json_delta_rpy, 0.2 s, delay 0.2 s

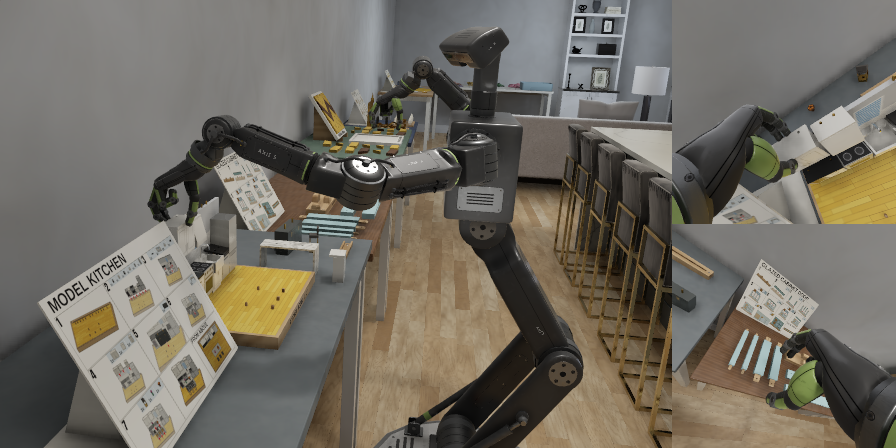R 301 -498 318, 1 -1 -100, 98 -17 1, 67, tips 15 5 125, 24 88 126, 6 88 125, -10 40 66, -22 39 59. L 665 424 213, 2 0 -100, -100 -1 -2, 36, tips 14 -20 124, 24 -71 125, 6 -71 125, -10 -43 56, -22 -42 51. Base. Camera 131 1687 598, 14 -95 -28, -99 -16 4

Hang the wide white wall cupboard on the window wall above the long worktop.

{"right": {"grip": 0.71}, "left": {"position": {"x": 0.8, "y": 0.3, "z": -2.2}, "grip": 0.22}}
